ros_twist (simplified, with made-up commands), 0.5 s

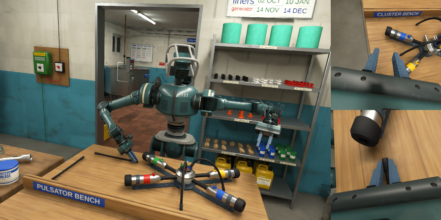R 347 -176 17, 3 66 -75, 100 -5 0, 13. L 421 503 258, 65 -26 -71, -36 -93 1, 32. Base. Camera 1449 230 633, -95 -21 -24, -23 97 8

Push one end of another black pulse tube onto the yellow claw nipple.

right_twist: {linear: {x: -0.004, y: -0.011, z: 0.093}, angular: {x: -0.01, y: 0.10, z: -0.08}}
right_gripper: {position: 0.000}
left_twist: {linear: {x: 0.000, y: 0.000, z: 0.000}, angular: {x: 0.00, y: 0.00, z: 0.00}}
left_gripper: {position: 0.032}
cmd_vel: {linear: {x: 0.000, y: 0.000}, angular: {z: 0.000}}
